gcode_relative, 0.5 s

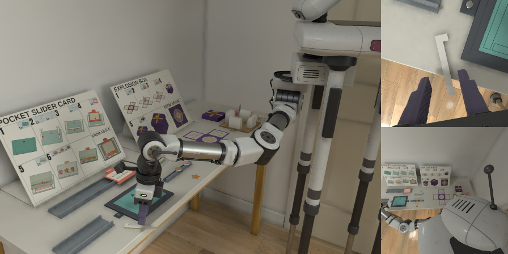R 647 564 846, 13 2 -99, 16 -99 0, 36. Base. Camera 356 1325 1451, 19 -91 -38, -98 -21 1

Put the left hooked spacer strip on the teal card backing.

G91 G1 X6.7 Y0.5 Z0.8 A-1.0 B5.8 C-0.1 S36.2
